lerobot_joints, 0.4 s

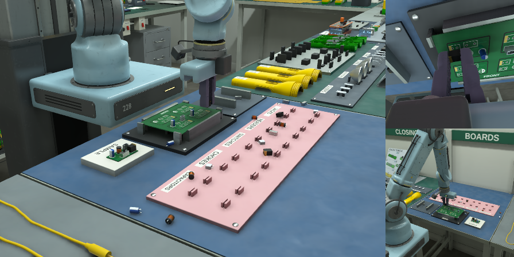R joints 29 30 24 132 -37 26 14, 427 -63 49, 1 0 -100, 0 -100 0, 12. Torso joints 487. Base. Camera 839 -766 319, -50 78 -38, 84 54 0
{"j1.pos": 29.0, "j2.pos": 29.9, "j3.pos": 23.6, "j4.pos": 132.0, "j5.pos": -37.4, "j6.pos": 26.3, "j7.pos": 13.6, "grip.pos": 17, "t1.pos": 486.5, "forward.pos": 0.0, "left.pos": 0.0, "turn_left.pos": 0.0}

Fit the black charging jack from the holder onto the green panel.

{"j1.pos": 28.2, "j2.pos": 30.5, "j3.pos": 22.5, "j4.pos": 132.5, "j5.pos": -37.9, "j6.pos": 25.0, "j7.pos": 14.6, "grip.pos": 0, "t1.pos": 486.5, "forward.pos": 0.0, "left.pos": -0.1, "turn_left.pos": 0.0}
